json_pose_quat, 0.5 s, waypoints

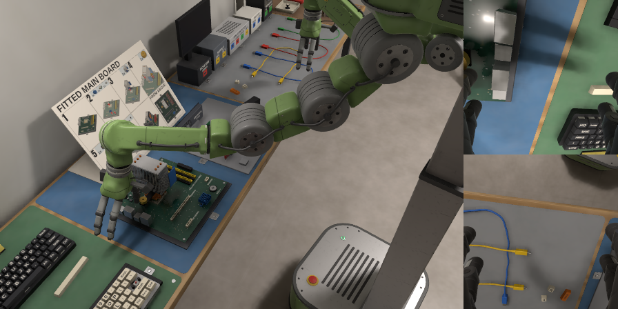R 479 -235 160, 0 0 -100, -34 94 0, 126, tips 18 -74 147, 18 74 147, -18 74 147, -18 -74 147. L 531 627 66, 6 22 -97, -39 90 18, 126, tips 19 74 146, 18 -72 147, -18 -74 146, -18 73 147. Base. Camera -144 958 930, 46 -56 -69, -78 -63 -2
{"right": {"position": [0.479, -0.235, 0.160], "rotation": [0.001, 0.175, -0.985, 0.002], "gripper": 0.126, "thumb": [0.018, -0.074, 0.147], "index": [0.018, 0.074, 0.147], "middle": [-0.018, 0.074, 0.147], "ring": [-0.018, -0.074, 0.147]}, "left": {"position": [0.531, 0.627, 0.066], "rotation": [0.053, -0.195, 0.974, 0.102], "gripper": 0.126, "thumb": [0.019, 0.074, 0.146], "index": [0.018, -0.072, 0.147], "middle": [-0.018, -0.074, 0.146], "ring": [-0.018, 0.073, 0.147]}, "base": [0.000, 0.000, 0.000]}

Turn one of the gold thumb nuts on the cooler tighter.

{"right": {"position": [0.480, -0.235, 0.159]}, "left": {"position": [0.509, 0.615, 0.061], "rotation": [0.051, -0.193, 0.975, 0.101], "thumb": [0.020, 0.073, 0.147], "index": [0.018, -0.076, 0.145]}, "base": [0.001, 0.000, -0.001]}
